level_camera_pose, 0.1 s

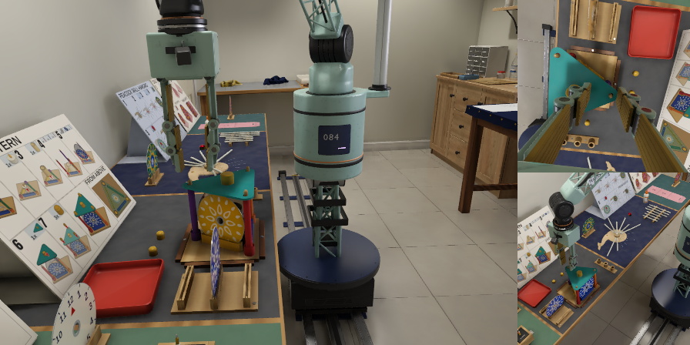R -141 225 722, -2 100 -2, -100 -2 0, 50. Camera 429, -2 34 94, 100 4 0
R465556430498600498400498500050

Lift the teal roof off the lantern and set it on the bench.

R476558433500600500400500500050
